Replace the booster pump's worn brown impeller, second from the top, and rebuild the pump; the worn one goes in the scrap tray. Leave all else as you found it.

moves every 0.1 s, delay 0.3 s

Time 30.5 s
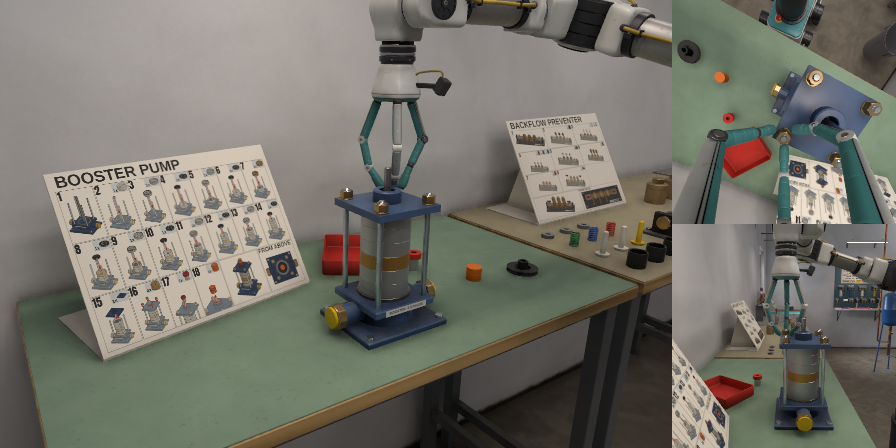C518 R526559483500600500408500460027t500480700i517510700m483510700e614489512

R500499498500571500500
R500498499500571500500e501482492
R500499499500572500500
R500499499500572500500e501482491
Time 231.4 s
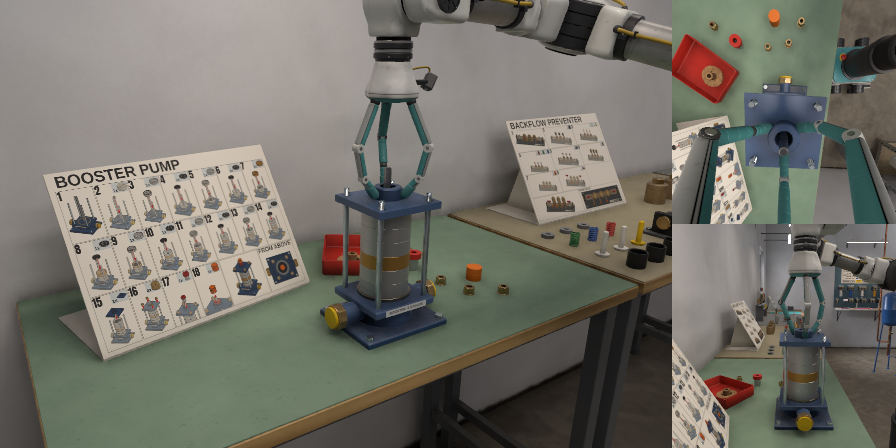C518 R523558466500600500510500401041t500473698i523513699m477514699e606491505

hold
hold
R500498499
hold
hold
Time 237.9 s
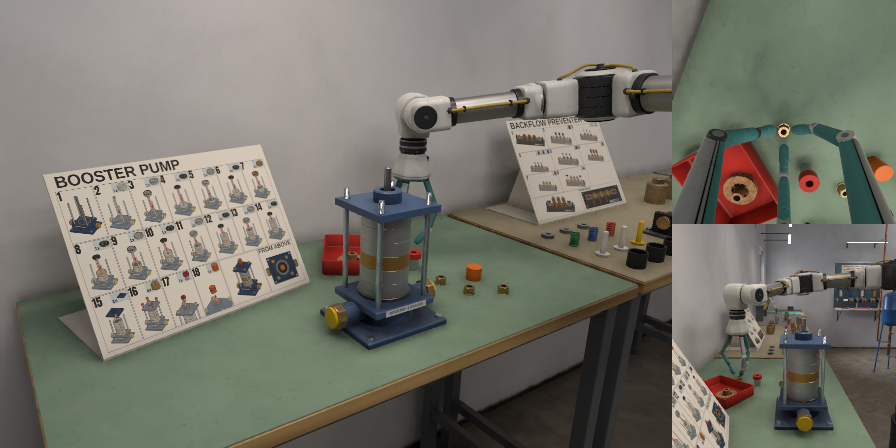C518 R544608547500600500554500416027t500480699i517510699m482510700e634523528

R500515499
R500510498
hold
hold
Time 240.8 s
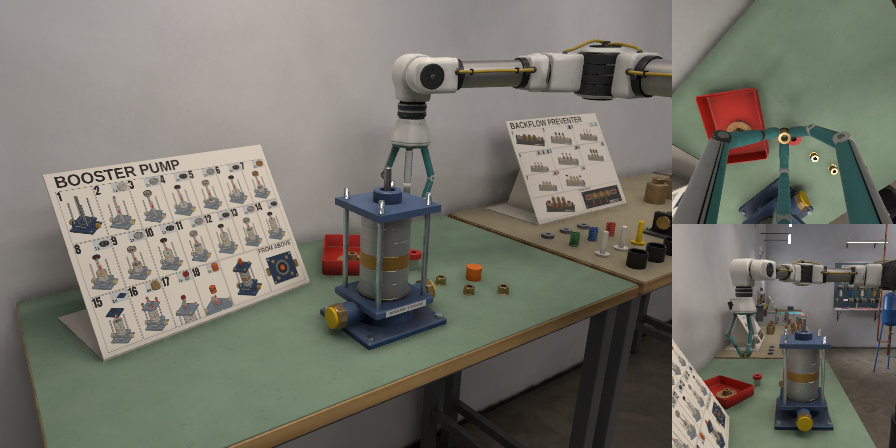C518 R540585533500600500579501439014t500487698i512507699m489507699e632511528

R487456447499478500500e482476486
R486458446500477500500
R486460446500478500500
R486465447500477500500
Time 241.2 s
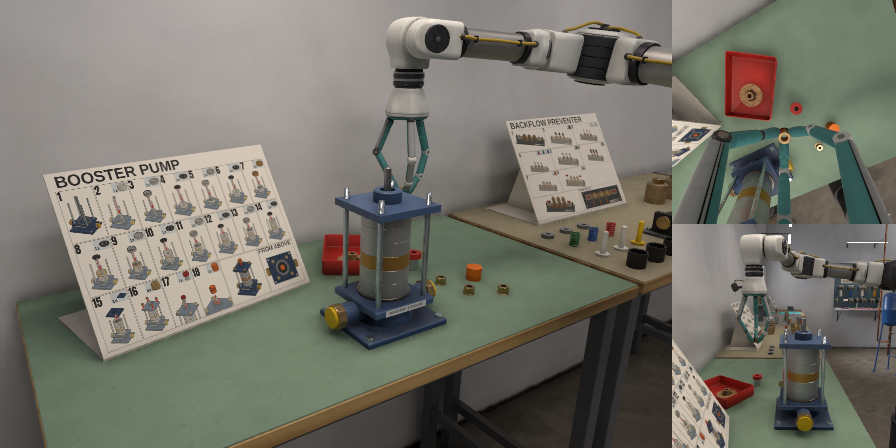C518 R536569517500600500593500462014t500487698i512507699m489507699e627504524

R487469449500477500500
R488477454500477500500
R490484461500478500500e482493485
R492495470500481500500e486496489
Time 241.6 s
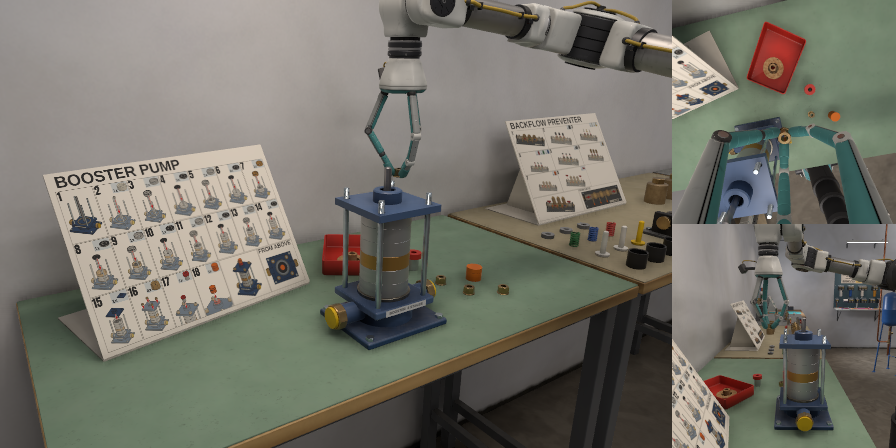C518 R531556499500600500599500488013t500487698i512507699m489507699e620496518

R495504478500484500500
R497507486
R499504493499495500500
Rt500514495i478488490
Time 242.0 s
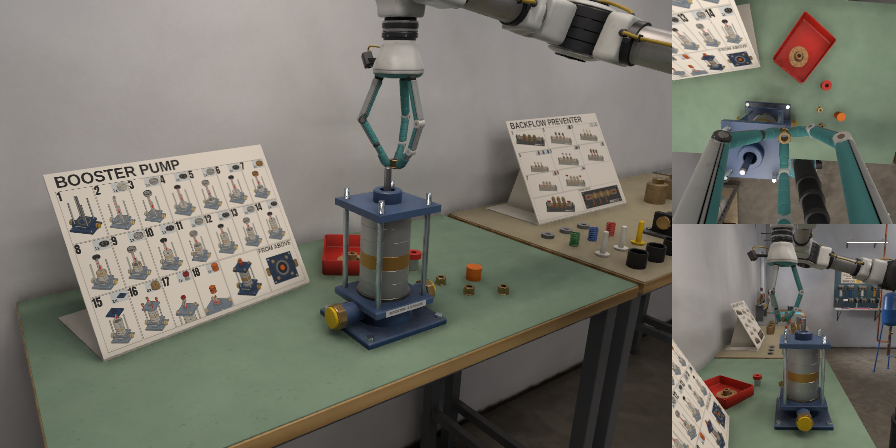C518 R527550486500600500599500514013t500487698i512507699m489507699e614493513

hold
R500499499
hold
hold
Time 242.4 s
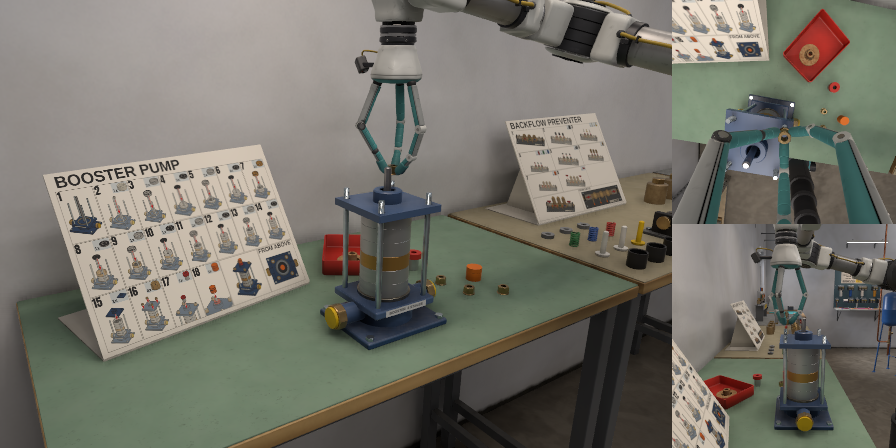C518 R526552483500600500597500523014t500487698i512507699m489506699e612494512

hold
R500500499
hold
R500500499501500500500
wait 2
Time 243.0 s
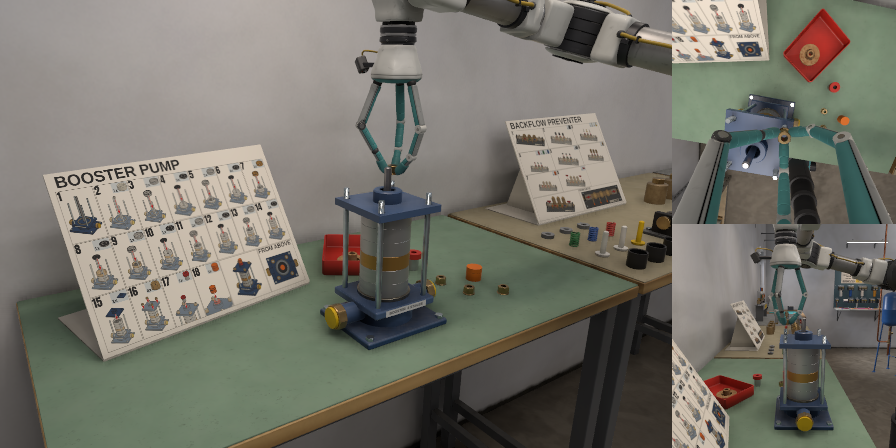C518 R526552483500600499597500523013t500487698i512507699m489506699e612494512

hold
R500500498
R499502498
R499505498
R499506498
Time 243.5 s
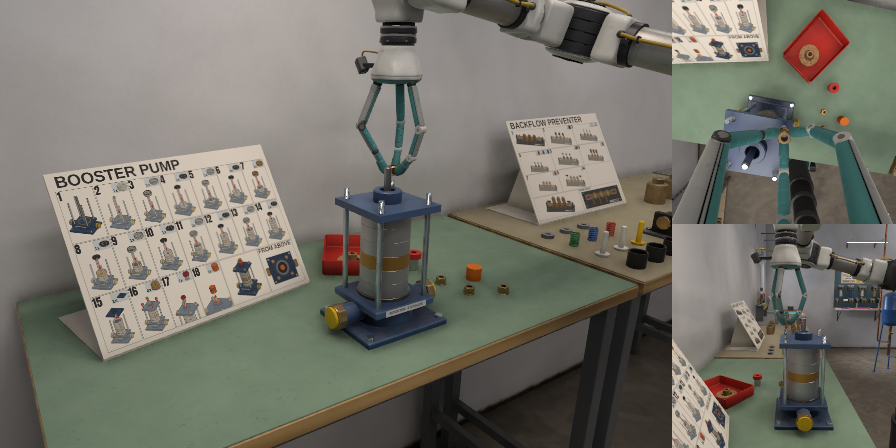C518 R526552483500600500597500523013t500487698i512507699m489506699e612494512

R500507498
R500506498
R500506498
R500506499
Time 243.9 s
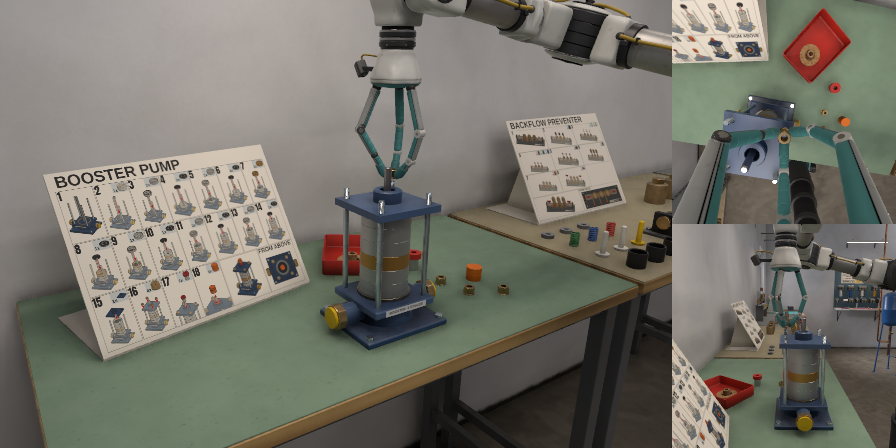C518 R526554483500600500597500523013t500487698i512507699m489506699e612495512

R500507499
R500507499
R500506498
R500504498
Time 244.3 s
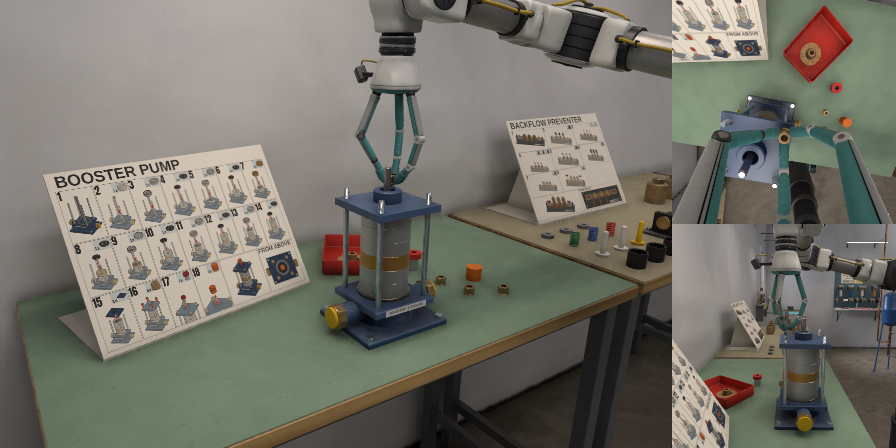C518 R526556483500600500597500523013t500487698i512507699m489506699e612497513

hold
hold
R499499499500516500500
R499499499500533500500e500496499
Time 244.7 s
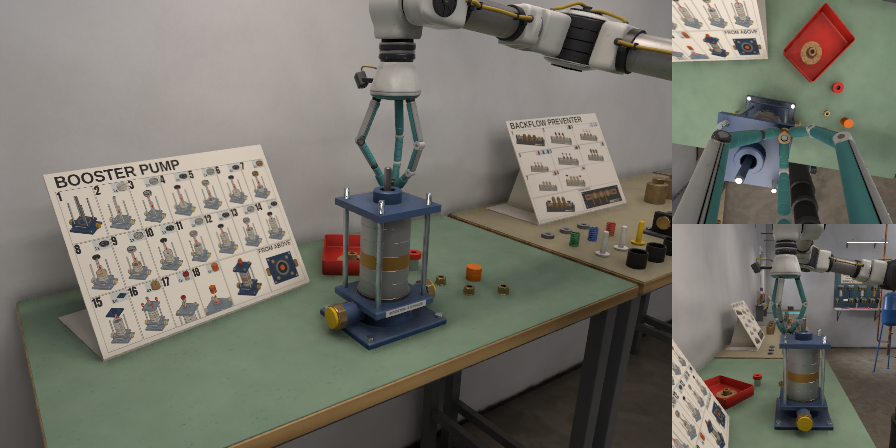C518 R526559483500600500597500523014t500487698i511507699m489506699e612498513

R500499499500552500500
R500499498500564500500e502489499
R500499498500572500500
R500499498500575500500
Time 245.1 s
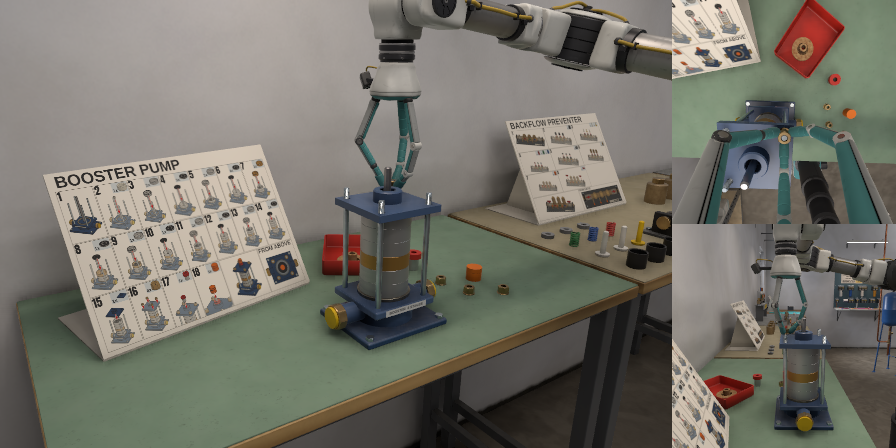C518 R526559483500600500600500501014t500487698i512507699m489507699e612498513

R500499498500576500500
R500499498500575500500e500488497
R500499498500575500500
R500499498500576499500e500485495
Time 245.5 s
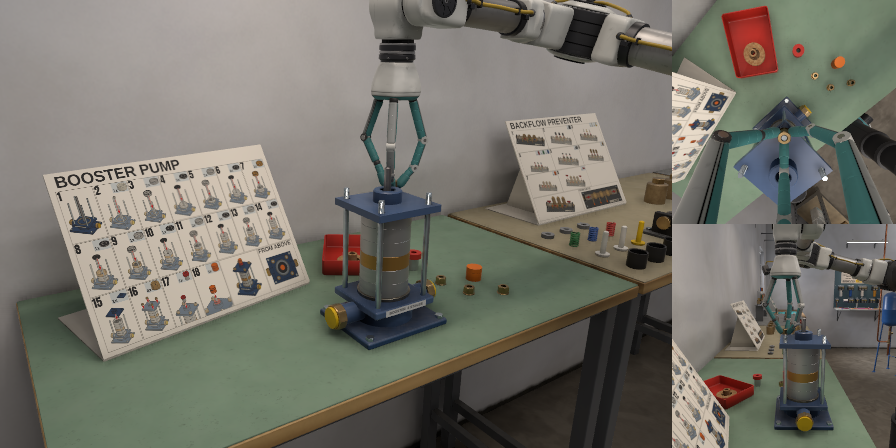C518 R526559483500600500569500427013t500487698i512507699m489506699e613494513

R500499498500576499500
R500499498500576500500e501484495
R500499498500576500500
R500499498500576500500e501483494
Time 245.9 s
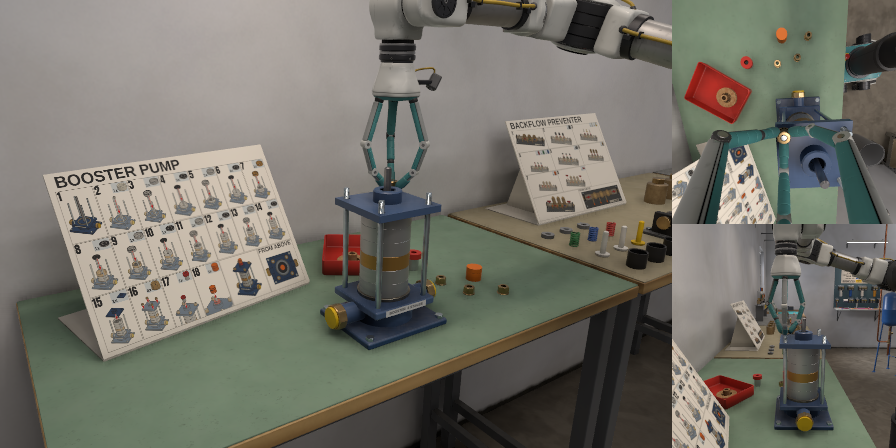C518 R526559483500600500488500401014t500487698i512507698m489506699e614490512

R500499498500576500500
R500499498500576500500e500482492
R500499498500576500500
R500499498500576500500e499482490
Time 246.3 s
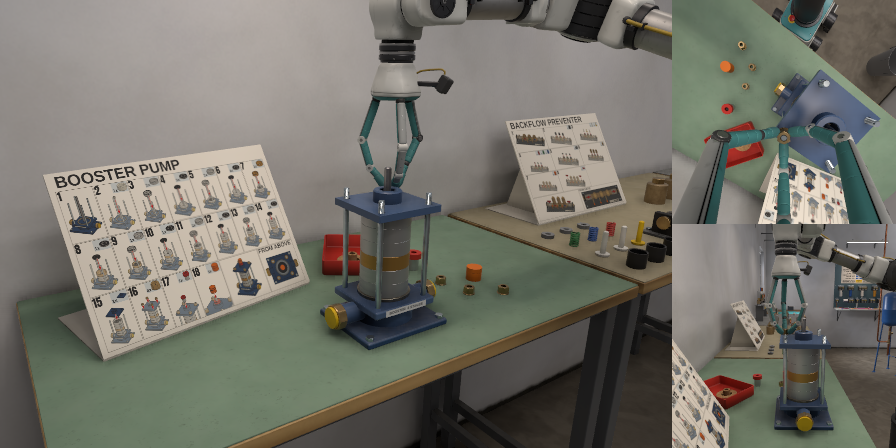C518 R526559483500600500416500446014t500487698i511507698m489506699e614485510

R500499498500576500500
R500499498500576500500e500480488
R500498498500575500500
R499499498500575500500e499479485
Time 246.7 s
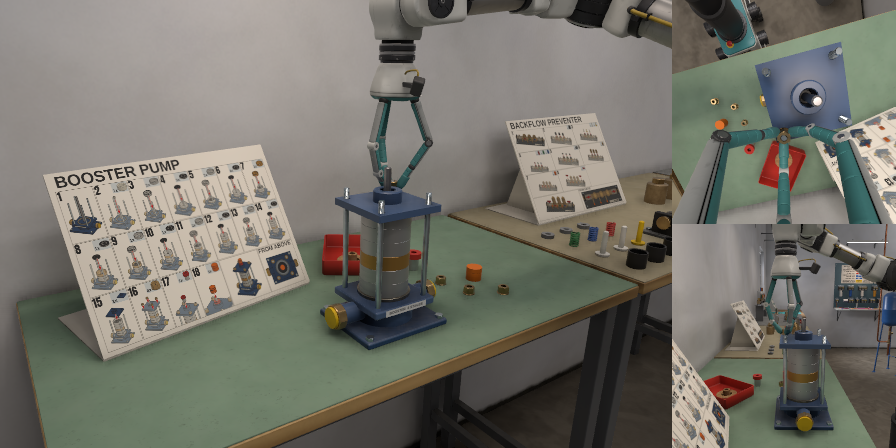C518 R526559483500600500405500531013t500487698i511507698m489506699e615478507

R499499498500576500500
R499498498500576500500e499478482
R499498498500576500500
R499498498500570500500t500511497i484492494m517491493e498480480
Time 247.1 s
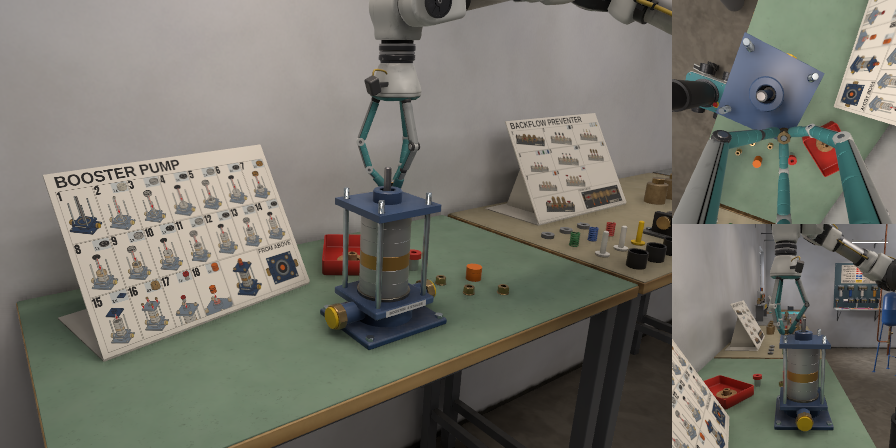C518 R526559483500600500463500593013t500487698i511507698m489506699e615471503

R499498498500539500500t500504499i494497498m506497498
R499498498501501500500t500499500i501500500m499500500
R500499499500465500500t500498500i501500500m499500500
R500499499500444500500t500497500i501500500m499500500e502519518
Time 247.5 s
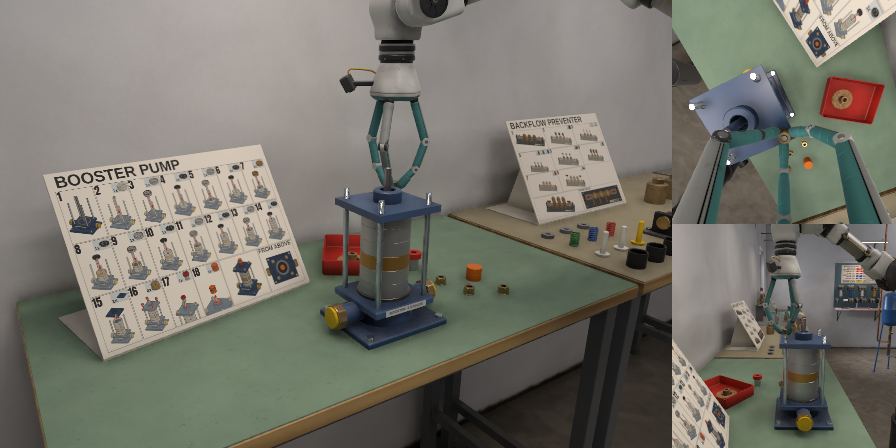C518 R526559483500600500545500589014t500487698i512507699m489507699e614464497

R501499499500434500500t500497500i502500500m499501500
R500499499500430501500e501520517
R500499499500429500500i501500499m500501499
R500500499500429500500
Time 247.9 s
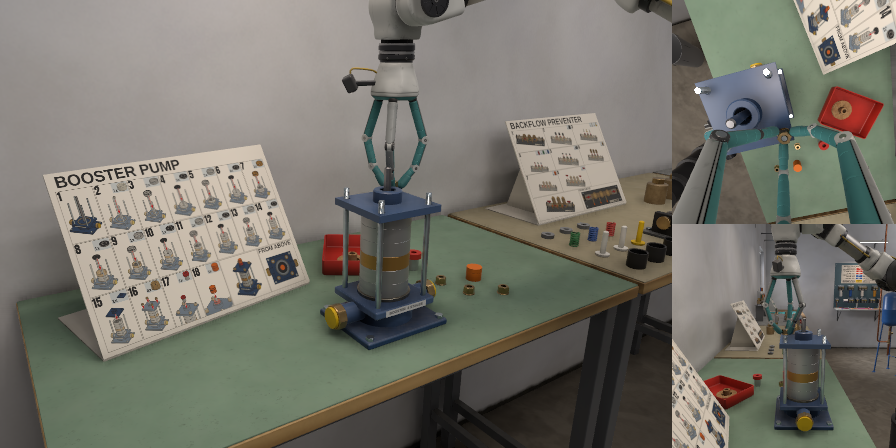C518 R526559483500600500510500599020t500484699i514509699m486507700e614466499

R500500498500429500500t500499500i501501500m498501500e498522513
R500500498500429500500t500498501i502501501
R501499498500428500500e499519510
R500499498500428500500
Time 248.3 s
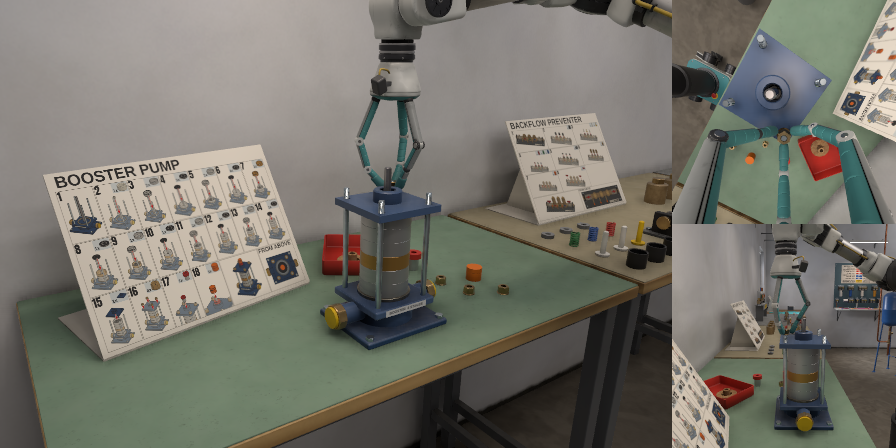C518 R526559483500600500434500575022t500483699i515509698m485508699e615473504

R500499499500428500500e499518508
R500499499500429500500
R500499499500429500500t500499500m499501500
R500499499500429500500e498518506
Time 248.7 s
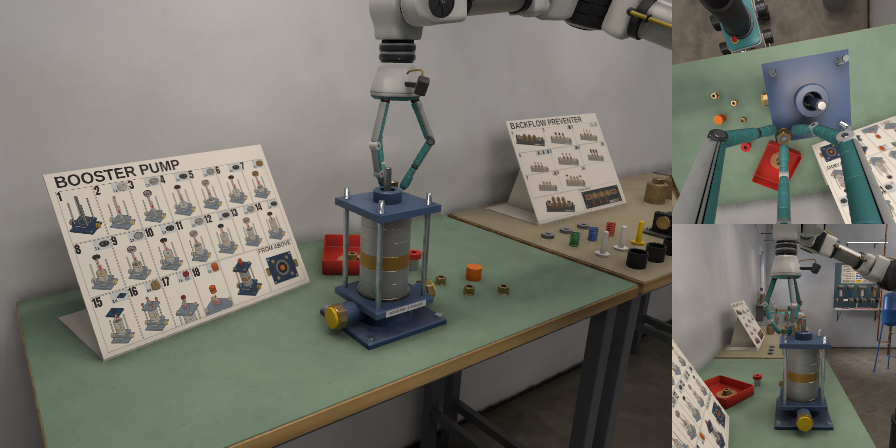C518 R526559483500600500400500501026t500481699i516510699m484509699e615479508

R500499498500429500500
R500499498500429501500e497514504
R500499498500428500500
R500499499500428501500e498514504
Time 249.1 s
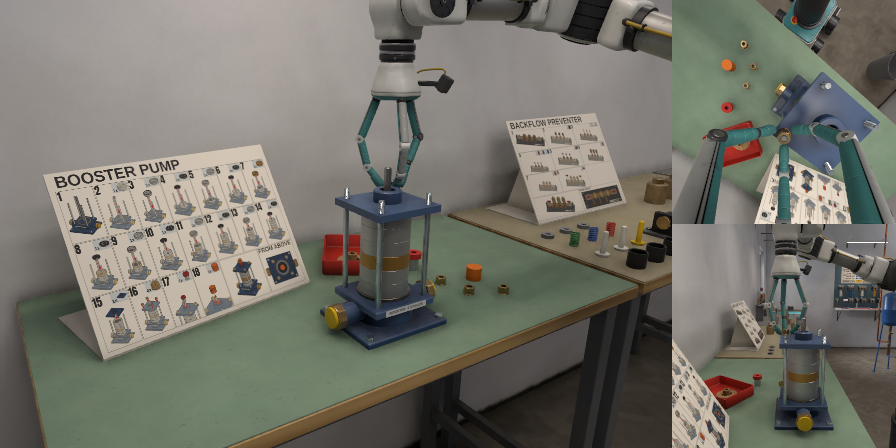C518 R526559483500600500432500427027t500480699i516510699m483510699e614486511

R500500498501428500500
R500499498501429501500e498511503
R500500498500429500500
R499499499500429500500e499511502
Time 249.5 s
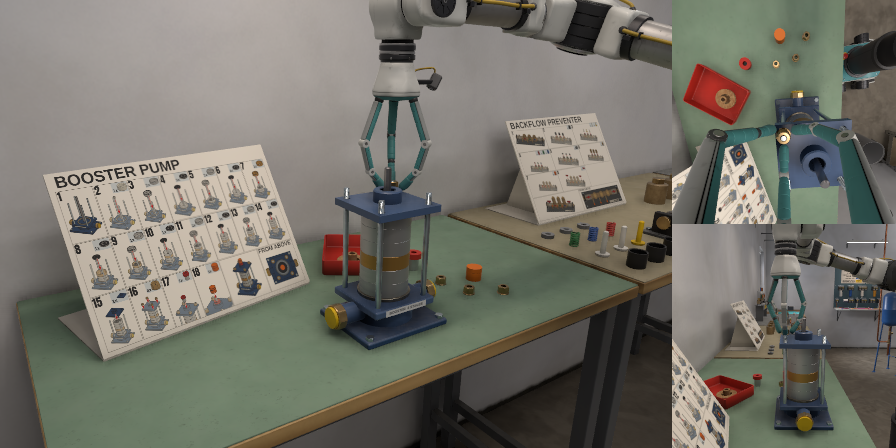C518 R526559483500600499508499400027t500480699i516510699m483510699e614491512

R500500499500429500500
R500499498500431500500t500503500i498499500m502499500
R500499498500443500500t500505500i496498500m504498500e499508501
R500499498500458500500t500505500
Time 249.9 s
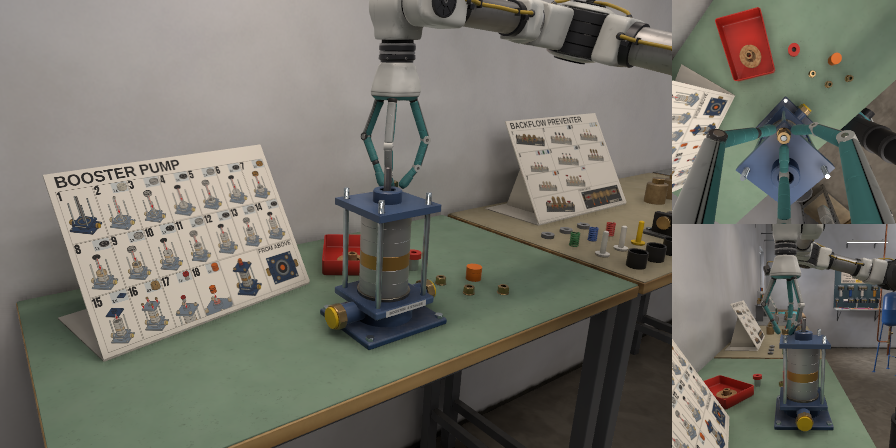C518 R526559483500600499579500438027t500480699i516510699m483510699e613494513

R500499499501476500500t500505500i496498500m504498500
Rt500503499i497498499m503498499
R500499498t500508497i491494496m509494496
R500499498500499500500t500511496i487492495m513492495
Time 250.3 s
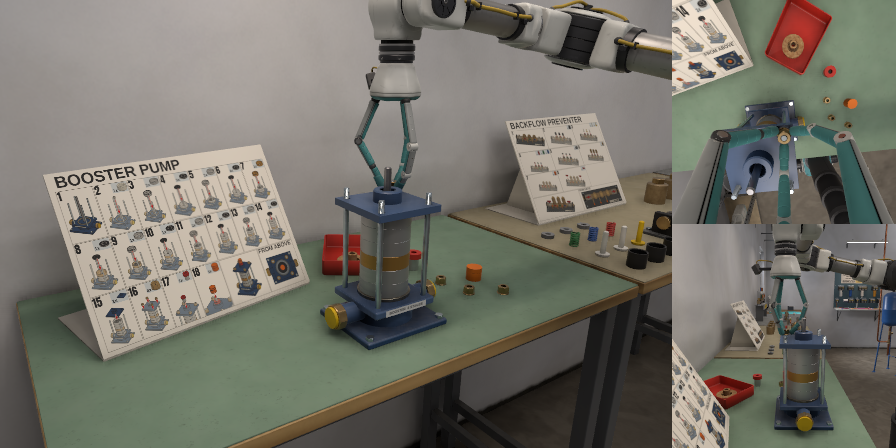C518 R526559483500600500600500497019t500485700i513508699m486508699e612497513

Rt500512495i486491494m514492494
Rt500512496
hold
hold
Ri486491494
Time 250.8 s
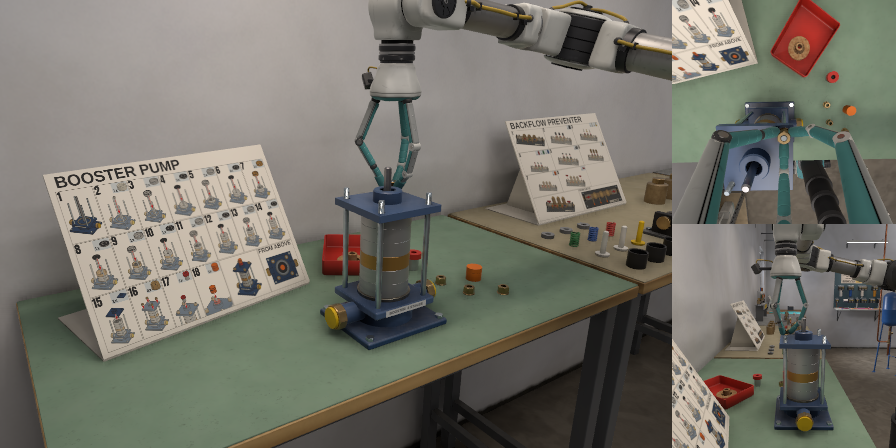C518 R526559483500600500600500503014t500486699i511507699m488507698e612497513

R500497498
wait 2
R500498498500516500500
R501498498500532500500
R501498498500551500500e502494500
R501498498500562500500
R500498498500570500500e501487499
R500498498500572500500t500513495i483491493m514490494
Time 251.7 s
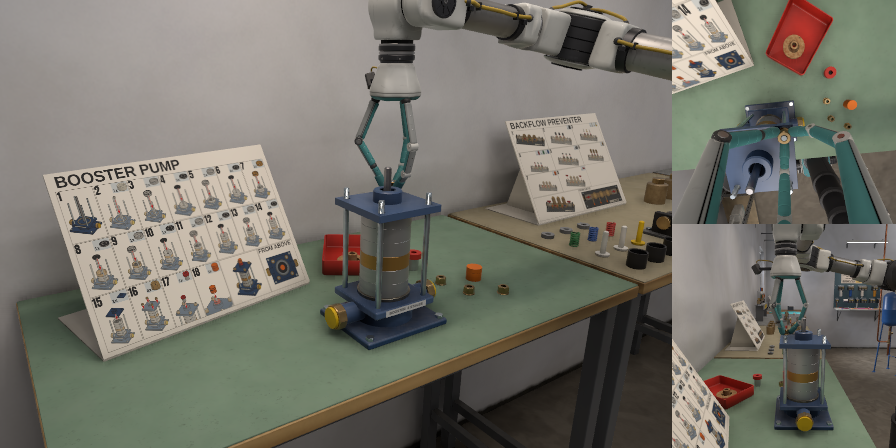C518 R526559483500600500599500488014t500487699i512507699m489507698e612497513

R500498498501573500500t500514495i481490493m515489494
R500498498500573500500i481490492e501487497
R500498498500573500500
R500498498500573500500
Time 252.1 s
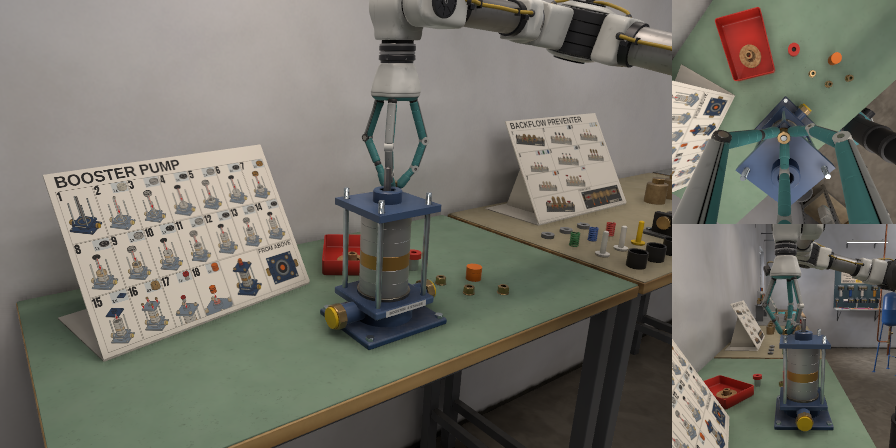C518 R526559483500600500564500423014t500486699i512506699m489507698e613494513

R500498498500573500500e502486496
R500498498500573499500
R500498498500573500500
R500498498500573500500e501485494
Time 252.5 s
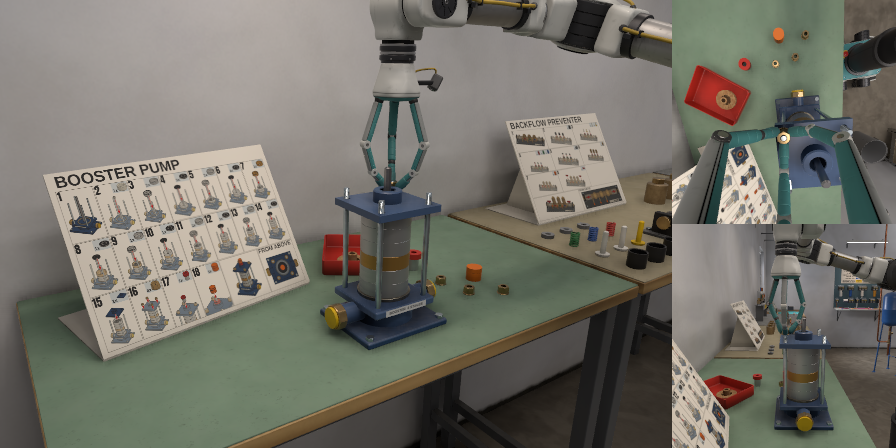C518 R526559483500600500485500401014t500486699i511506699m489507699e614489512

R501498498500573500500t500513496i485491494m514491494
R501498498500573500500i484491493m516490493e500482492
R500498498500573500500t500511497i486492495m513492495
R500498498500573500500t500512495i484491493m515490493e500481490
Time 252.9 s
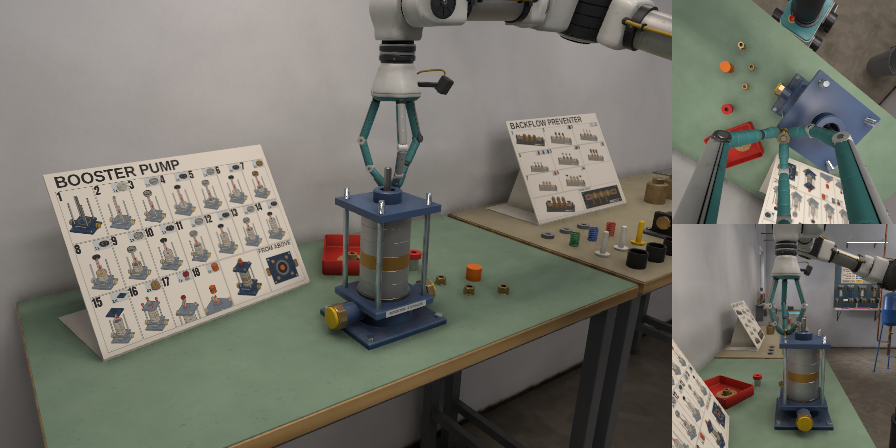C518 R526559483500600500416500446014t500486699i511507699m488507699e614484510

R500498498500573500500t500511496i486492494m513491494
R500498498500573500500t500512496i484490493m515489494e500482489
R500498498500573500500t500510497i486491494m513491495e500480487
R500498498500573500500
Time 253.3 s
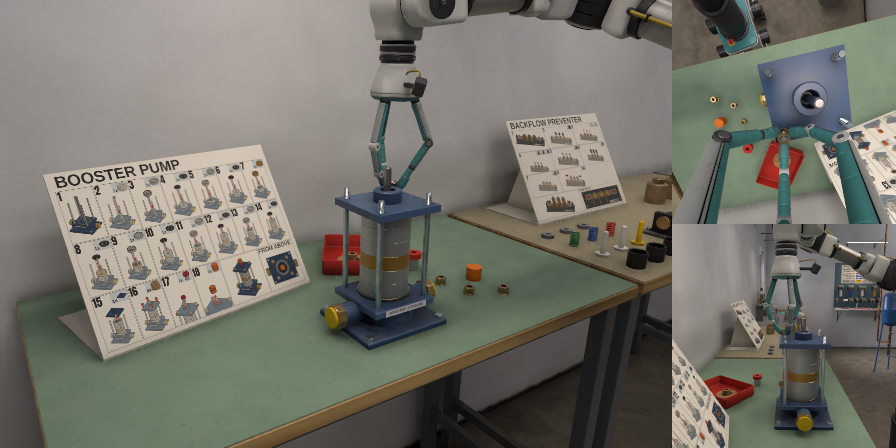C518 R526559483500600500404500528014t500487699i511507699m488507699e615478508

R500498498500573500500t500511496i485491493m514490494
R501498498500573500500t500512496i484490493m515489493e499479483
R501498498500573500500t500513496i483490493m516489493
R500498498500567500500t500510496i486492494m513491494
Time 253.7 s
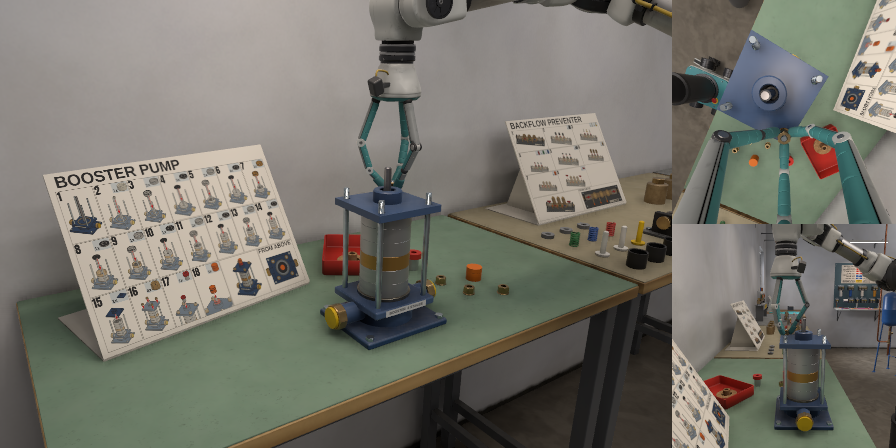C518 R526559483500600500457500590014t500487699i511507699m488507699e615471503

R500498498500537500500t500504499i495497498m504497499
R500498498500500500500t500499500i500501500m499500500e499501500
R500498498500465500500t500499500i501501500m498500500e500511509
R500498498500444500500t500498500i501501500m498501500
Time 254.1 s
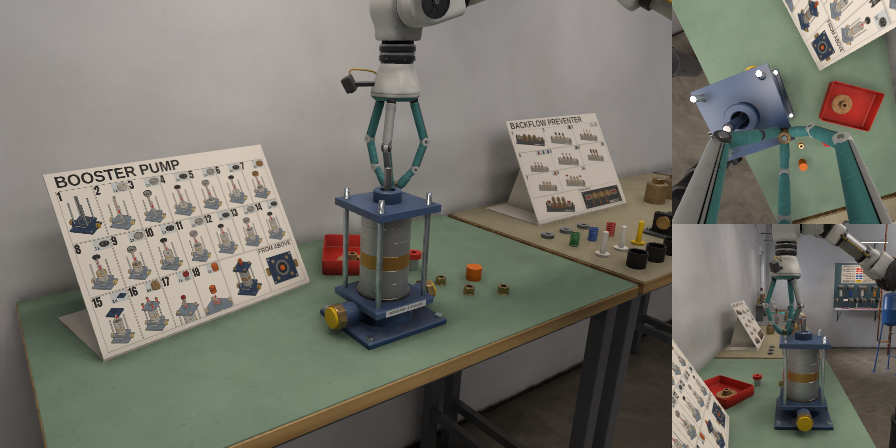C518 R526559483500600500539500592014t500487699i512507699m489507698e615464497

R500499498500433500500t500497500i502500500m498501500e501522518
R500499499500430500500
R500499499500429500500m499501500
R500500499500429500500e499522514
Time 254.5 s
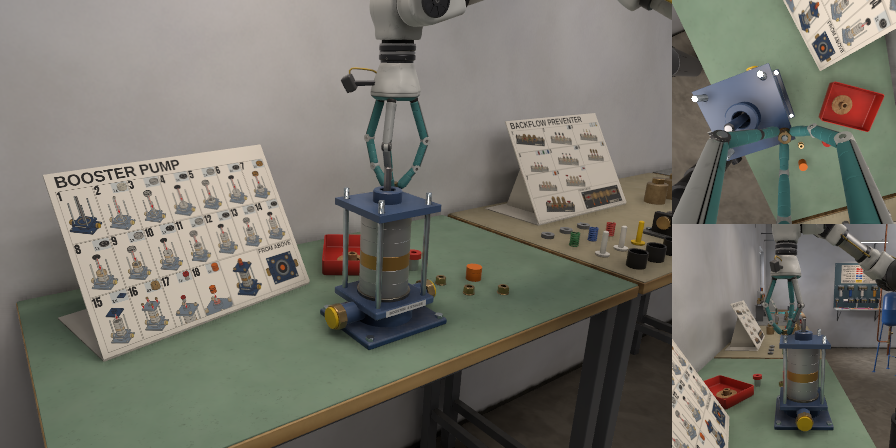C518 R526559482500600500520500598019t500485699i514509699m486508699e615466499

R500500499500429500500t500499500i501501500m499501500
R500499499500429500500t500498500i502501500
R500499498500429500500m499500500e499520510
R500499498500428500500m499500500
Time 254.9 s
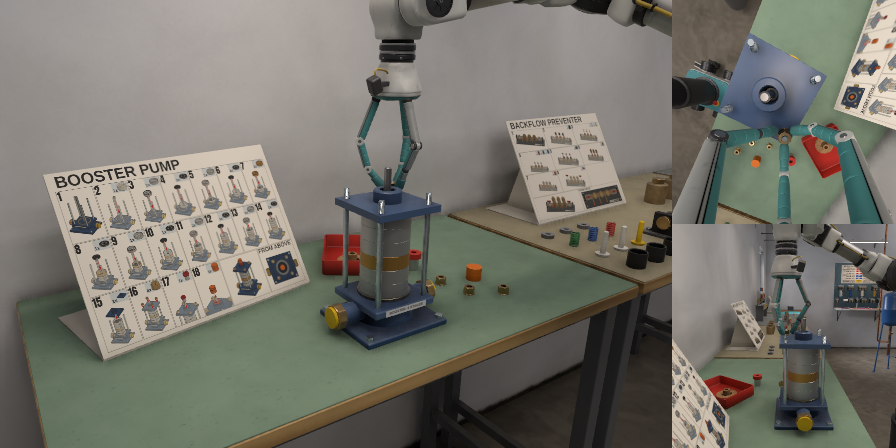C518 R526559482500600500442500581023t500483699i515509699m485509699e615473505

R500499499500428500500e500518508
R500499499500428500500
R500499499500429500500t500499501e498517506
R500499499500429500500
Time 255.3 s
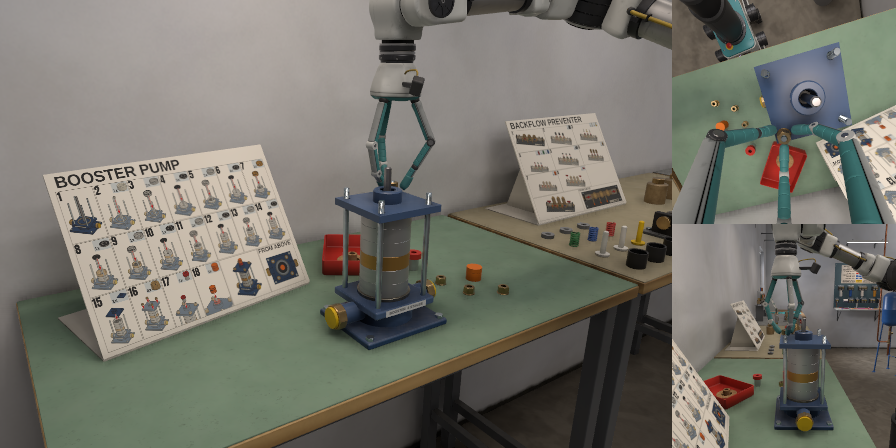C518 R526559482500600500401500512026t500481699i517510699m484510699e615480508

R500499498500429501500e497516505
R500500498500429501500
R500500499501429500500e498513503
R500499498501429500500
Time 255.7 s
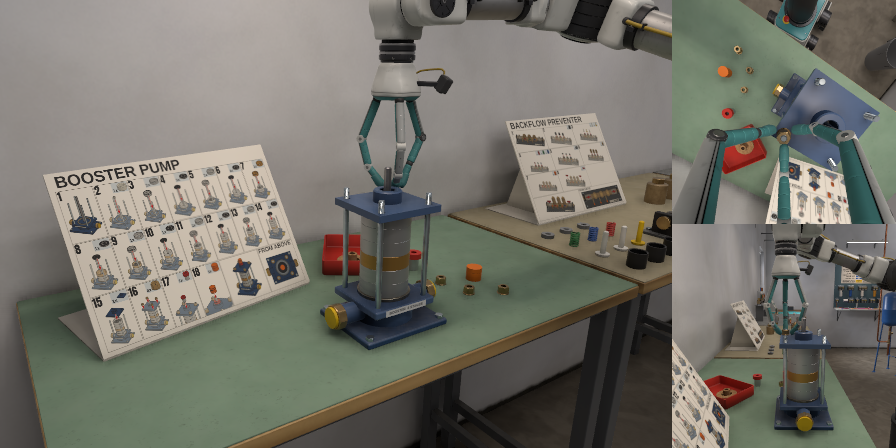C518 R527559483500600500424500435027t500480700i517510699m483510699e614486511

R500499497501428500500
R500499497500428500500e497513503
R500500499500428500500
R499499499500429500500e498509501
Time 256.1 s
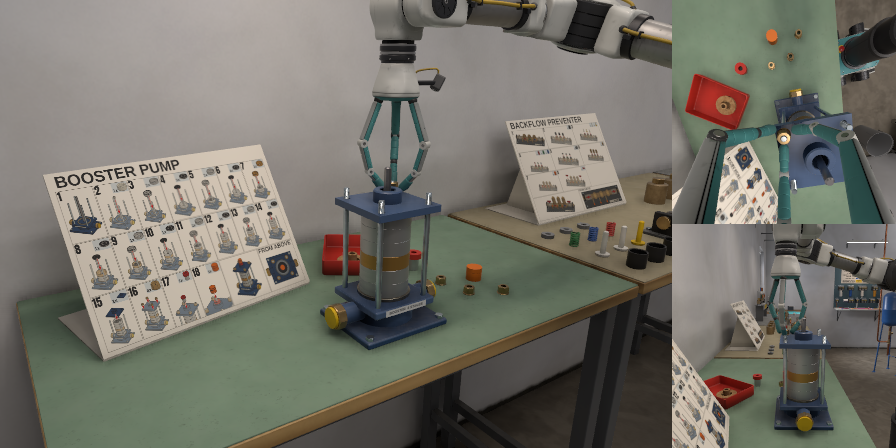C518 R527559483500600500497500400027t500480700i517510699m483510699e614490512

R500499498500429500500
R500499498500431500500t500504500i498499500m502499500
R500499499500443500500t500506500i496498500m504498500
R500499499500458500500t500506500e500506501
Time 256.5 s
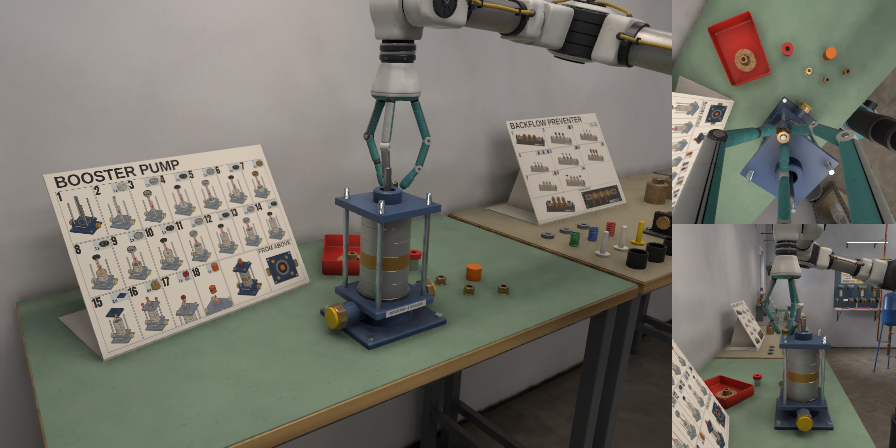C518 R527559483500600500572500431027t500480700i517510699m483510699e613495513

R500499499500476500500t500504500i496498500m504498500
Rt500504499i496498499m503498499
Rt500511496i488493495m511493496
Rt500516493i482489492m517490492
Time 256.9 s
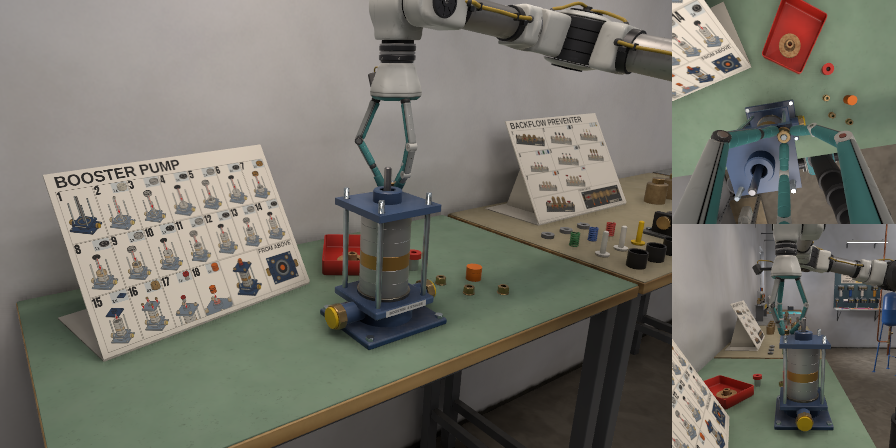C518 R526559483500600500600500493019t500484700i514508699m486508699e612498513

R500499498
Rt500512496i487491495m513492495
R500498498500508500500t500511496m512493495
R500498498500523500500
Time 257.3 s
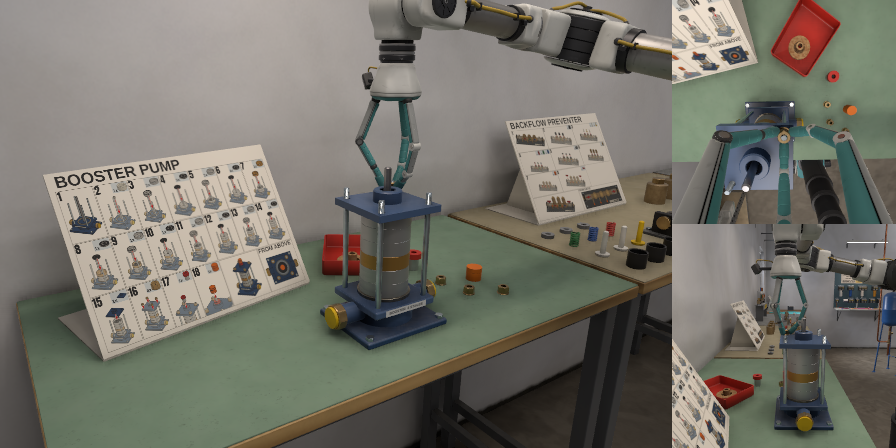C518 R526559483500600500600500503014t500487699i512508699m489507698e612498513

R500499498500541500500e502494500
R500499498501557500500
R501499498501566500500
R500499498500571500500e501490498
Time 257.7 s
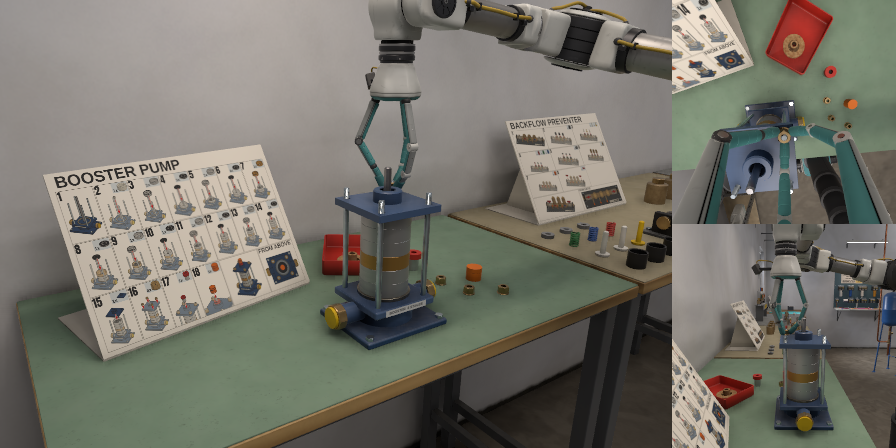C518 R526559483500600499599500488014t500487699i513507699m490507698e612498513

R501498499500573500500i485493494m510492495
R501498499500573500500
R501499498500573500500t500513496m512491495e500488497
R500499498500573500500t500514495i484491493m515490493
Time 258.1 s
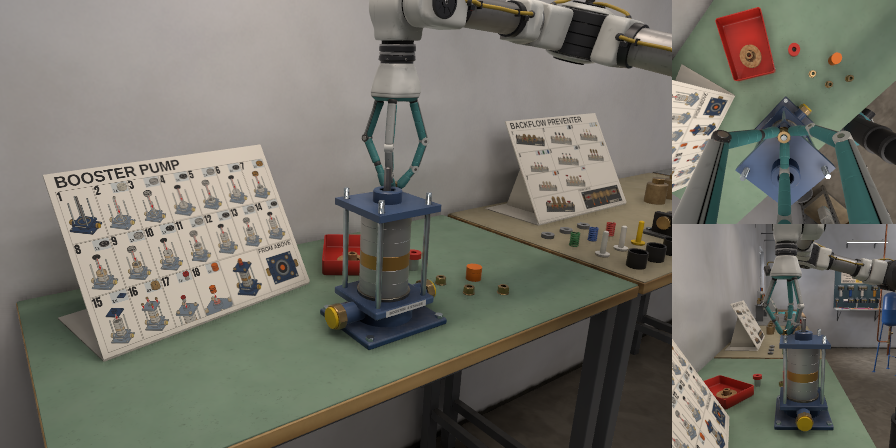C518 R526559483500600500564500423014t500486699i512506699m490507698e613495513

R500498498500573500500t500516494i482489492m518489492
R500498498500573500500t500514495i484490493m516491493e501485495
R500498498500573500500t500516494i483489492m518490492
R501498498500573500500t500514496i484490494m516490494
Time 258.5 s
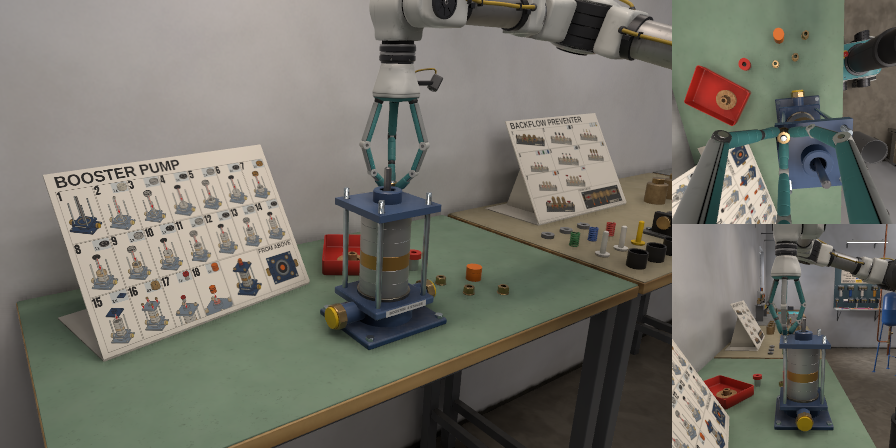C518 R526559483500600500485500401014t500486699i511507698m489506698e614490512

R501498498500573500500t500516494i482489492m518489492e500485494
R501498498500573500500t500514495i484490493m516490493
R500499498500573500500t500515495i482488492m518488492e500483492
R500499497500573500500t500516494i481487491m519487491
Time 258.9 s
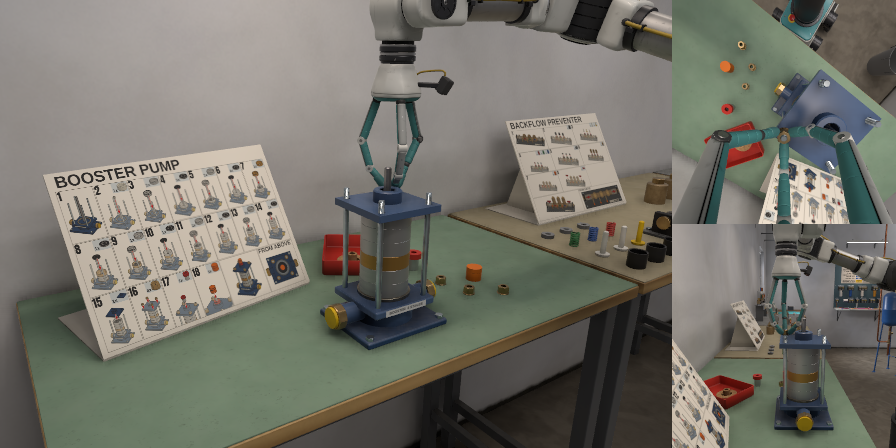C518 R526559483500600500416500446014t500487699i511507698m489507698e614486511

R500498498500573500500e499482490
R500498498500573500500
R500498498500573500500e500480488
R500498498500573500500
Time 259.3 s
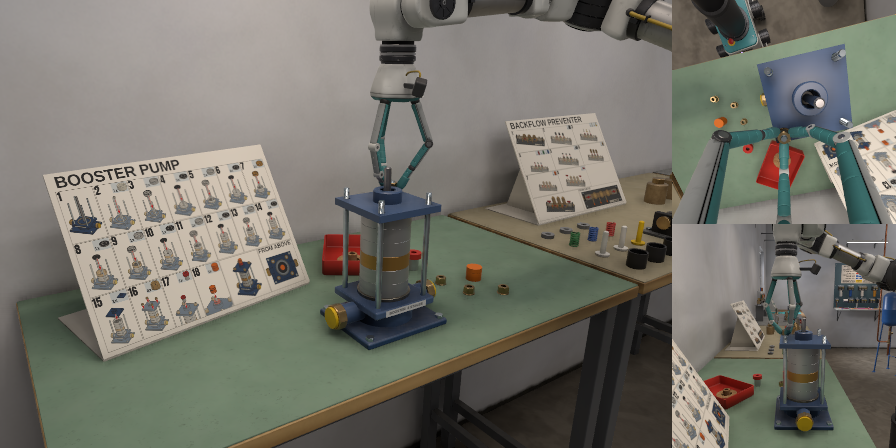C518 R526559483500600500404500528014t500487698i511508698m489507698e615480508

R500498498500573500500t500513496i483488493m517489493e500480486
R500499498500573500500t500515495i481487492m519488492
R500498498500573500500i481487491e499479483
R500499498500573500500t500513496i484489493m516490494
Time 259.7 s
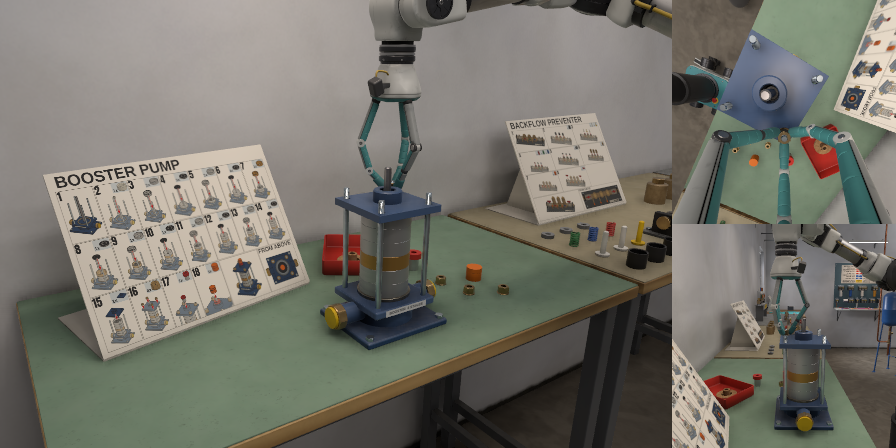C518 R526559483500600500457500590014t500487698i511508698m489507698e615473504

R500498498500554500500t500507498i491495497m508495497
R500498498500519500500t500500499i499500500m499500500
R500499498500480500500t500499500i500501500m499500500e500507505
R500499498500451500500t500498500i501501500m498500500
